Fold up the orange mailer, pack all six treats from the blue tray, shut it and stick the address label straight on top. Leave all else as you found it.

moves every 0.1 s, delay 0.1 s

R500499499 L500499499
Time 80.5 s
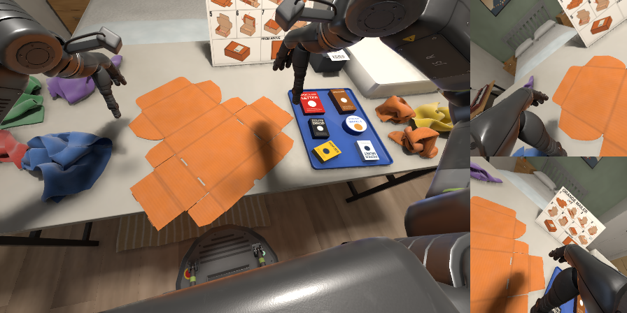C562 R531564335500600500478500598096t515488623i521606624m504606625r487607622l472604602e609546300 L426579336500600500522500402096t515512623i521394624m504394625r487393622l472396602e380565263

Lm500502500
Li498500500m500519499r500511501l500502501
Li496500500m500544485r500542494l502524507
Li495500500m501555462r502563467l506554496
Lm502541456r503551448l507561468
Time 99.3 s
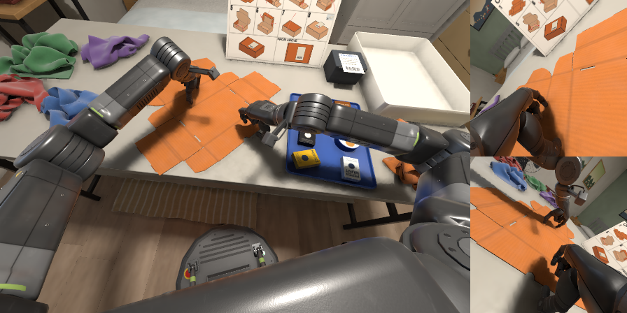C562 R515611335488598513433482572027t516518606i516576608m506544574r490540566l479539560e613573289 L465612376490599502484501401045t513494621i515412622m506456574r490460566l479461560e418574288

hold
R498500500
hold
Li501500500
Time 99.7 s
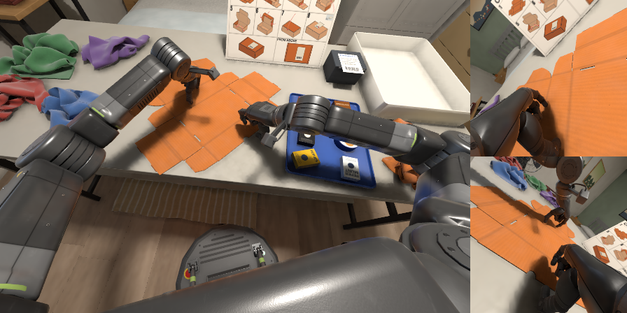C562 R515612335488598513433482572027t516518606i516576608m506544574r490540566l479539560e613573289 L465612376490599502484501401045t513494621i514412622m506456574r490460566l479461560e418575289

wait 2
R499499501
R498499502 Lt501500499i502500500
hold
Lt500499499
Lt500498500i502501501
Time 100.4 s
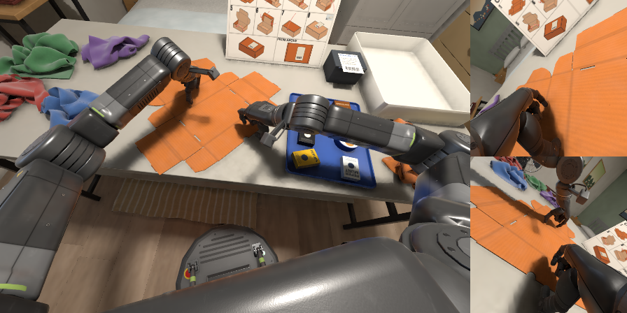C562 R515612336488598513433482572027t516518606i516576608m506544574r490540566l479539560e612574290 L465612376490599502485500401046t513495621i515412621m506456574r490460566l479461560e418575289

Lt499496500
R499500500 Lt498495500
R499506500 Lt498495499i502501501
R499511500 Lt498495499
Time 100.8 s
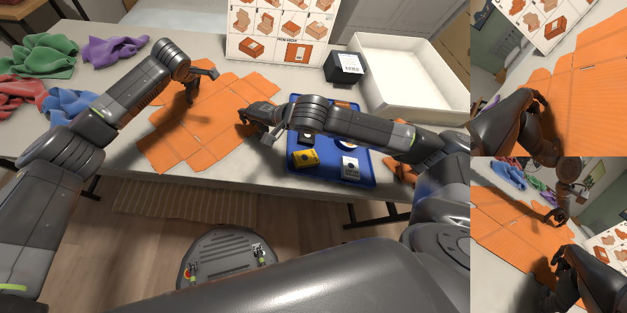C562 R515612336488598513433482572027t516518606i516576608m506544574r490540566l479539560e612574290 L465612376490599502485501401045t513494620i515411622m506456574r490460566l479461560e418575289

R499509500 Lt499496499
R499503500 Lt500497500i502501502
Li501501502
hold
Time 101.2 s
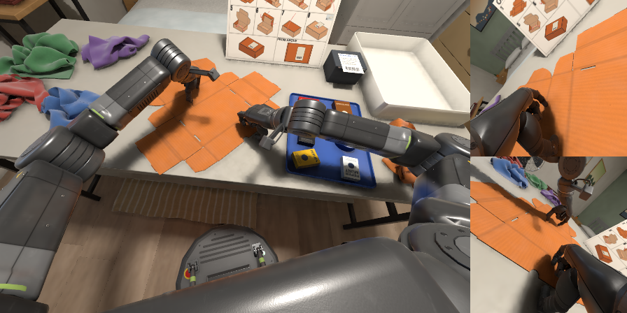C562 R514615336488598513433482572027t516518606i516576608m506544574r490540566l479539560e612575289 L465612377490599504485502401039t511488620i515413622m506456574r490460566l479461560e418575288

Lt499500500
Lt500501500
Lt500502500i502499500
R499500499
Lt500502500
Rt500499501
Lt499502501i502498501
Rt501499501
hold
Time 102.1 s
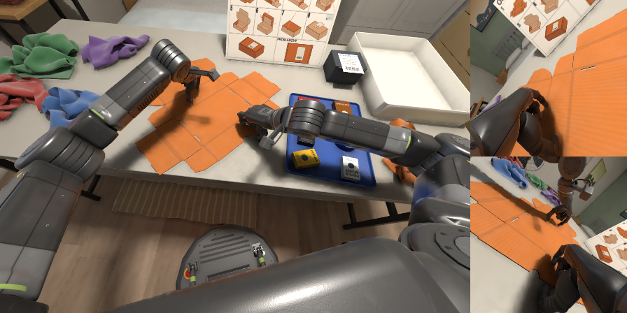C562 R514615336488598513433482572027t516518607i516576608m506544574r490540566l479539560e612575289 L465612377490599504485502401038t511488620i515413622m506456574r490460566l479461560e418575288

R498500502 Lt499503500
R495500505t501498500 Lt499504500
R492500508 Lt499504500
R491499509
R492499508 Li502498500
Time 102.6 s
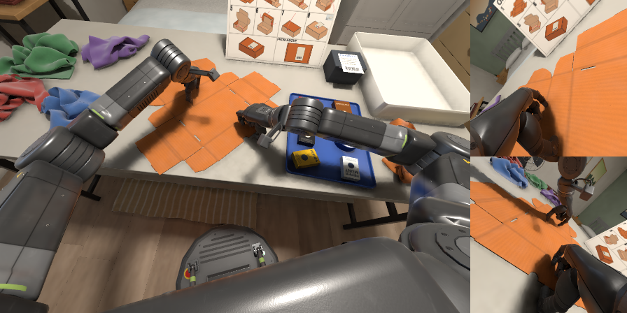C562 R513615337488598513433483572028t516517607i516576608m506544574r490540566l479539560e610576291 L464612377490599504485502401040t511490620i515413622m506456574r490460566l479461560e418575288

Rt500501500
Rt500503499 Li501498501
Lt501501500
Rt499504499
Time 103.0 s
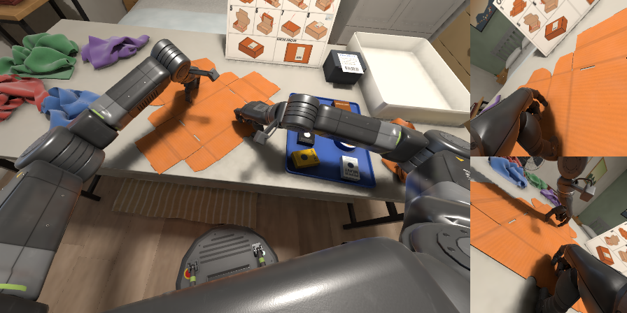C562 R512615339488599512433483572031t517514608i516576608m506544574r490540566l479539560e609576292 L464612377489599504485502401042t510490619i515411622m506456574r490460566l479461560e418575289

Rt499504499 Li502501501
R498499502501500501500t499505498 Lt500499500
R499496501505500505500t499505498 Lt501499500i503502501
R500492501510501509500 Li503503500
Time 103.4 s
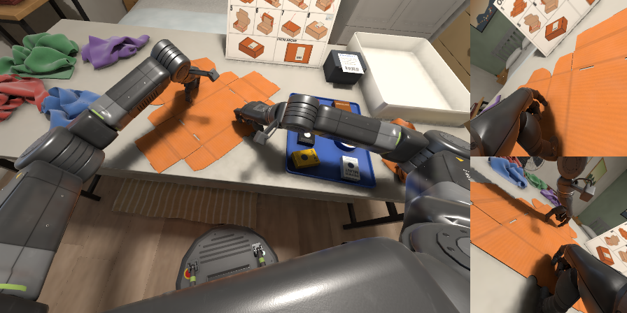C562 R511615339488598513433482572029t517516607i516576608m506544574r490540566l479539560e609576292 L464612377490599504485503401043t510490619i514409622m506456574r490460566l479461560e418575288

R500489500513501512500t499504498 Li503504500
R499487500514500513500 Lt502501500i503505500
R498486500514499513500
R498484500514499512500 Lt502500500i503507501
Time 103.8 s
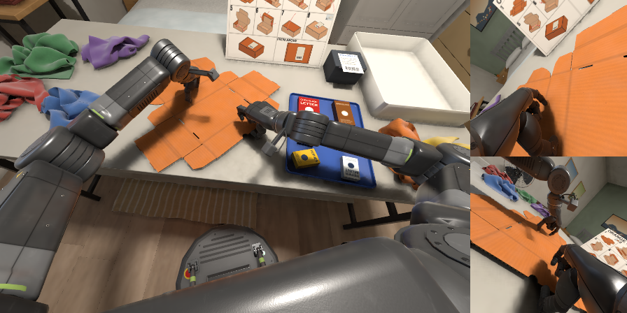C562 R512611339473592529439460568027t516518606i516576608m506544574r490540566l479539560e614578285 L464612377489599504485502401042t510490619i515408621m506456574r490460566l479461560e418575288

R498483501513500511500
R497483501511500510500 Lt503500500i503508501
R497482502509500508500t500502499 Li503509501
R496481504508500506500 Lt503500500i503510501
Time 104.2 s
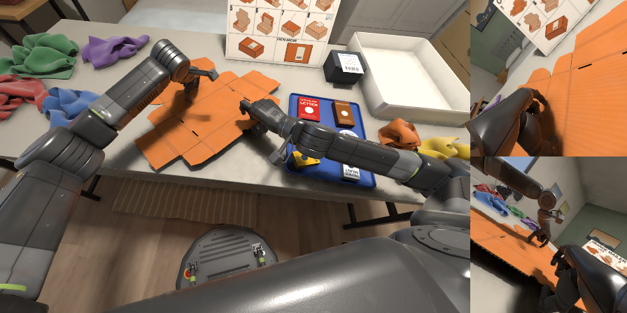C562 R511605339461582542445443561026t515519606i516576608m506544574r490540566l479539560e618580278 L464612377489599504485502401042t510489619i515408622m506456574r490460566l479461560e418575288

R494476506506500505500t500501500 Li502511501
R492472508
R490470510t501500500 L500509497i503511501
R488470512e492489520 Li503511501
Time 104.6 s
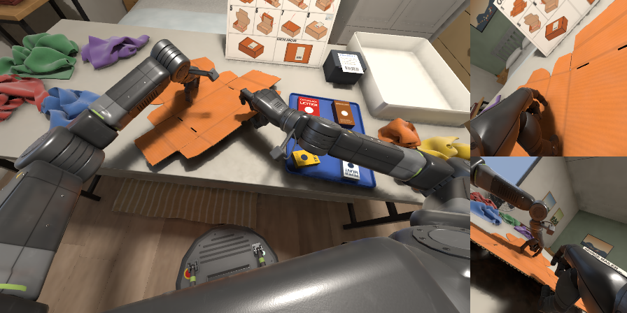C562 R510596340456576548449435556026t515519606i516576608m506544574r490540566l479539560e617580278 L464612377489599504485503401041t512489619i515410622m506456574r490460566l479461560e418575288

R487470513500500500500 Lt502499500
R486472515499500499500 Li503511501
R485474516
R484474517499500498500t501500500
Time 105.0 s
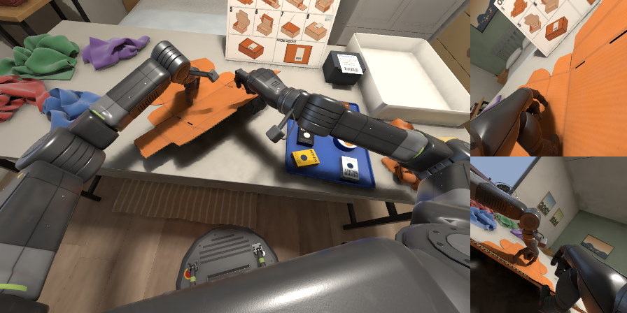C562 R506583345457577547448437557026t516518606i516576608m506544574r490540566l479539560e614576286 L464612377489599505485503401040t513488619i515411622m506456574r490460566l479461560e418575289

R483477518498500498500t500499500 Lt500500501
R483479518498500498500 Li503511501
R488488513t500499501 Li502511500
R493496507 Lt500501500
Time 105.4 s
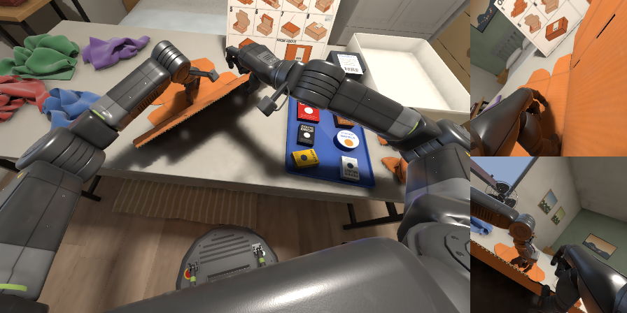C562 R500573351459580545446440559026t516518606i516576608m506544574r490540566l479539560e607572296 L464612377490599505485503401039t513488619i515412623m506456574r490460566l479461560e418575289

R497502503500500500500t501499501 Lt500502500
Rt501498501 Lt500502500
Lt499502500
Lt498502500
R497503503t500499500
Li502508500
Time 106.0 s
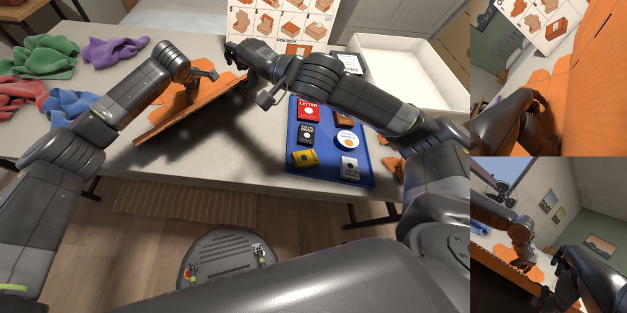C562 R500573351460580544446440559028t516517607i516576608m506544574r490540566l479539560e606572298 L464612377490599504485503401039t512489619i515413622m506456574r490460566l479461560e418575289

hold
R501509499 Lt499500500
R507519492501500501500 Lt500500501i502507501
R512528487
R513531487 Lt500499500
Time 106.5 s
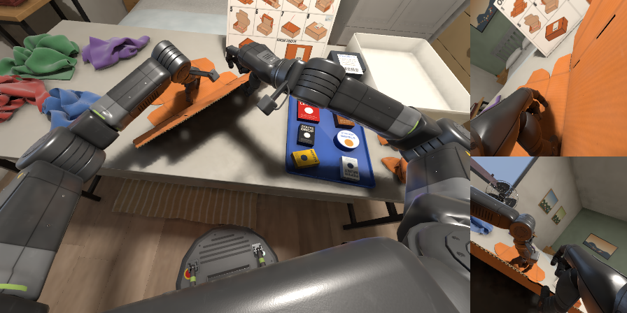C562 R502575349459580545446440559028t516517606i516576608m506544574r490540566l479539560e608572295 L464612377490599504485503401040t511489619i515413622m506456574r490460566l479461560e418575289

R511532488500500500500 Lt500501500
R510532488499500499500
R510532488498500498500t500501500
R510531488497500497500 Li502506500
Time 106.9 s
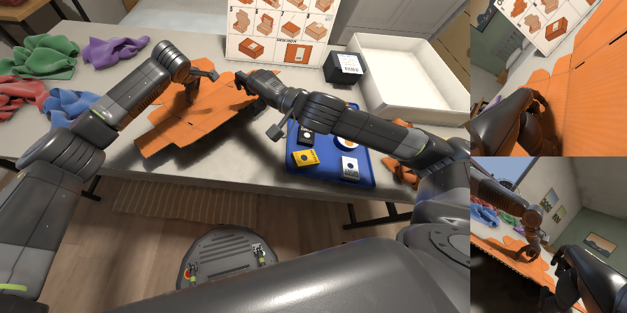C562 R507588343460580544446440559029t516516607i516576608m506544574r490540566l479539560e614575286 L464612377490599505485503401039t511489619i515413622m506456574r490460566l479461560e418575289

R510530489496500496500e509497489
R509528490495500496500
R506521492496500496500
R502511496 Lt500499500i502505501
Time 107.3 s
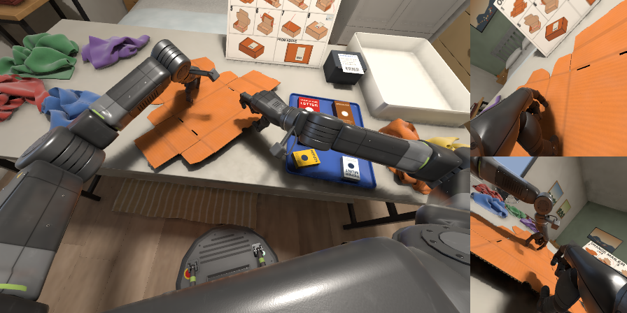C562 R512600339464584540443446562028t516517607i516576608m506544574r490540566l479539560e618575280 L465612377490599504485503401040t511490619i515413622m506456574r490460566l479461560e418575288

R500502499
Li502504501
Li501504501
R499500500
R496507503 Li501504501
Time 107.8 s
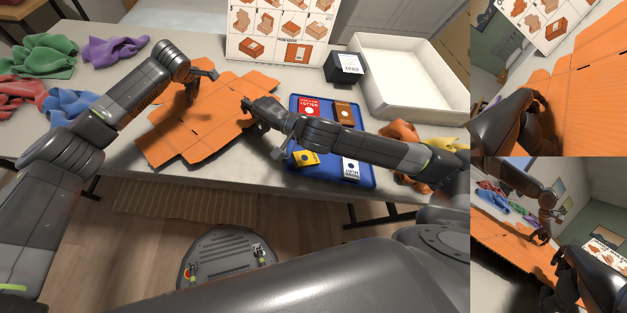C562 R513603338466586538442448563028t516517607i516576608m506544574r490540566l479539560e619575280 L465612377490599504485503401039t511489619i515413622m506456574r490460566l479461560e418575288

R493513506500500501500
R489512511501500502500
R487507513502500502500 L498508497i501503501
R490502509 L499503496t500501500
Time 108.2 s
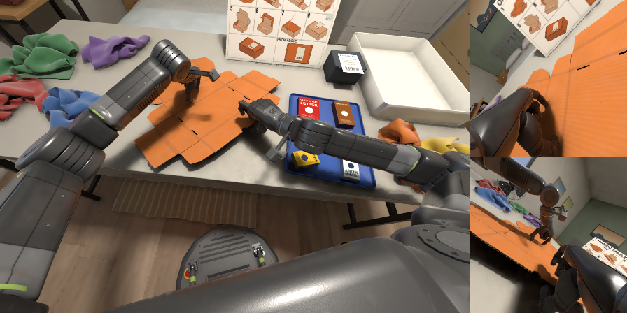C562 R510607340464585539443447563028t516517607i516576608m506544574r490540566l479539560e616579281 L465612377490599505484503401039t511489619i515413622m506456574r490460566l479461560e418575288

L499495496
R499499500501500500500 L499483497t503504502i502503501
L501473495499502500500t503505502
R500498498 L505473482500506501500i500498499
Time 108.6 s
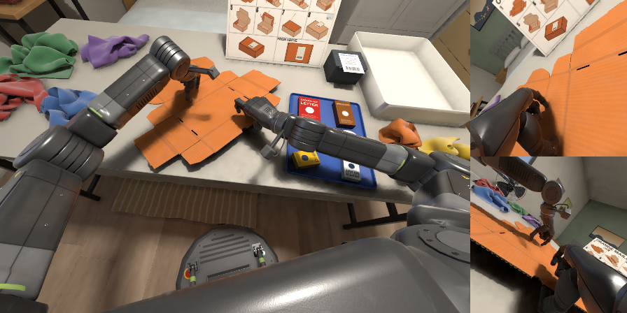C562 R508608342464584540443446562028t516517607i516576608m506544574r490540566l479539560e614582282 L465611375489599502485501401039t511490619i516415623m506456574r490460566l479461560e418574288

L508482466499511501500i499497499
L510488455500515501500i498497499
L511491451500516501500e475505486
L512491449500517501500e477503487
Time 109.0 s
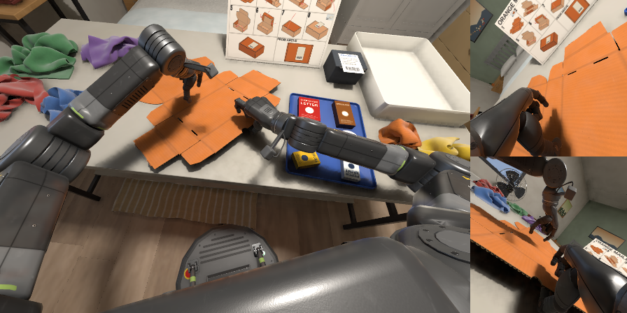C562 R508607342463584540443445562028t516517607i516576608m506544574r490540566l479539560e614582281 L468601364489599504471501404045t514495621i516413622m506456574r490460566l479461560e411573286

L513494451499516501500t499500500e481503488
L509508467499511500500
L503522485499505500500
L500528496
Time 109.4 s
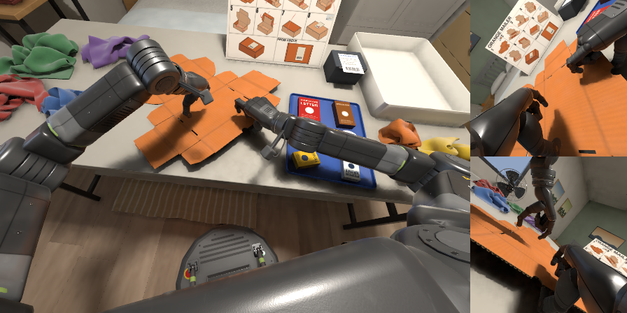C562 R508607342463584540443445562028t516517607i516576608m506544574r490540566l479539560e614582282 L473600347488599507452501412045t513495621i515412622m506456574r490460566l479461560e403576281

L500524498
L500522498
L499519499t499500501
L498516499
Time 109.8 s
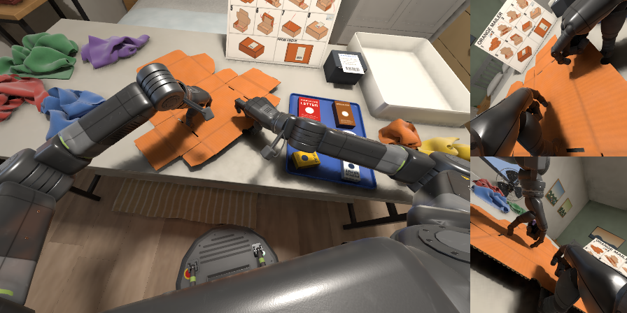C562 R508608342464584540443446562028t516517607i516576608m506544574r490540566l479539560e614582281 L473610346489599507451501413045t513495621i515412622m506456574r490460566l479461560e403581278

Lt499499500i501499500
Rt500502498
hold
Rt499503497
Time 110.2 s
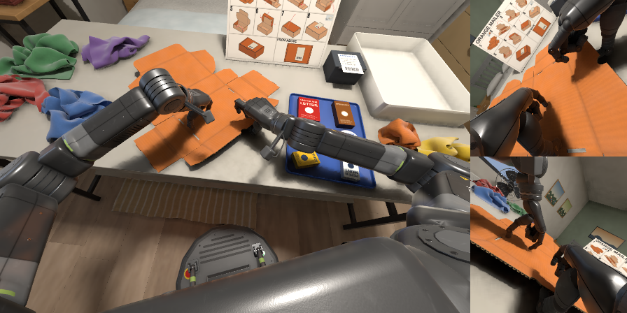C562 R508608343463584541444445562029t516516608i516576608m506544574r490540566l479539560e614582282 L473612347489599507451501413046t513495621i515413622m506456574r490460566l479461560e403582278

Lt499498500
R499494500502500502500t499503497 Li501498501
R497489502505500505500
R496486504508500508500
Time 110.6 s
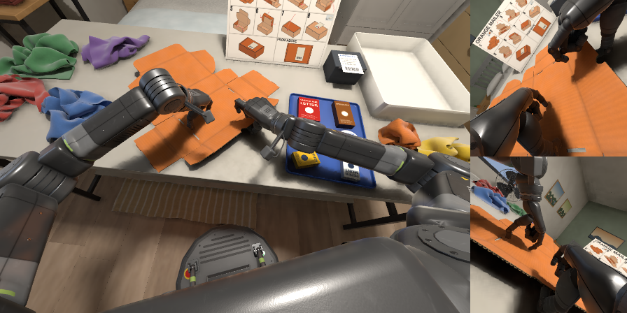C562 R508608343463583541444445562027t516517607i516576608m506544574r490540566l479539560e614583281 L473612347489599507451501413046t513495621i515412622m506456574r490460566l479461560e403582278

R494484506509500508500 Lt499498499
R492484507508500507500 Lt498497499
R490483509506500505500 Lt497497499
R492487508504500503500t500500498 Lt496497500
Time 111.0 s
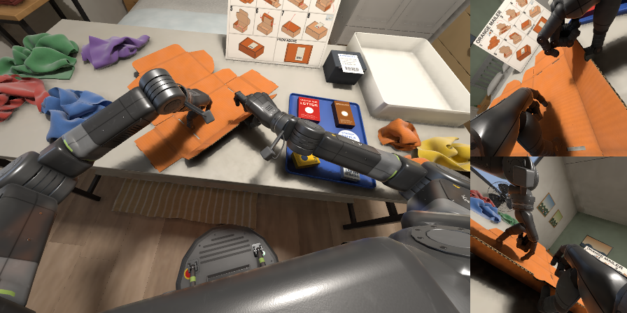C562 R506602346454573551451431554027t515518606i516576608m506544574r490540566l479539560e612588279 L473612347489599507452501413045t514493620i514411622m506456574r490460566l479461560e403582278

Lt496496500i502501501
Rt501500499 Li502502501
R498499500 Li502503501
Lt498499500i503504501
